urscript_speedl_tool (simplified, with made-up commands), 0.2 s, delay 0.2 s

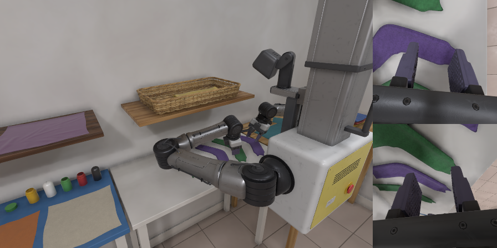R 358 552 1001, -36 93 0, 70 27 -67, 42. L 225 552 885, 17 93 33, 11 31 -94, 43. Base. Camera 664, -2 41 91, 100 4 0

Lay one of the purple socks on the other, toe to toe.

right: speedl(in_tool([0.120, -0.142, 0.063, -0.26, 0.18, -0.07]), a=5)
right: rq_move(140)
left: speedl(in_tool([0.143, -0.057, 0.094, -0.28, -0.16, 0.10]), a=5)
left: rq_move(140)
set_base([0.000, 0.000, 0.00])
